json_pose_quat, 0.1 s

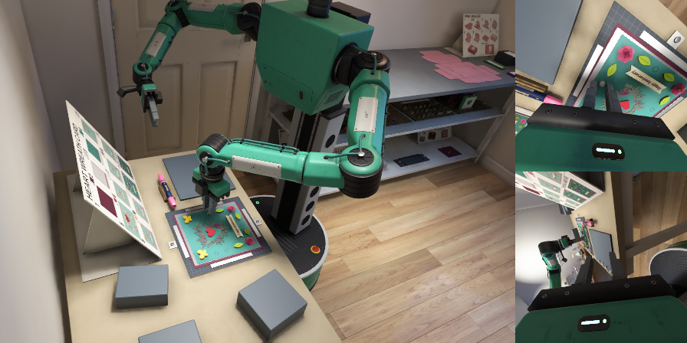R 487 -282 944, 29 85 -44, -15 -41 -90, 31. L 568 134 889, 0 0 -100, -3 100 0, 17. Base. Camera 1092 727 1666, -61 -50 -62, -71 69 14
{"right": {"position": [0.487, -0.282, 0.944], "rotation": [0.524, -0.836, 0.141, -0.083], "gripper": 0.031}, "left": {"position": [0.568, 0.134, 0.889], "rotation": [0.000, 0.013, -1.000, 0.002], "gripper": 0.017}, "base": [0.000, 0.000, 0.000]}

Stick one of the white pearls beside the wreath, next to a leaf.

{"right": {"rotation": [0.523, -0.836, 0.141, -0.084]}, "left": {"position": [0.568, 0.126, 0.889]}}
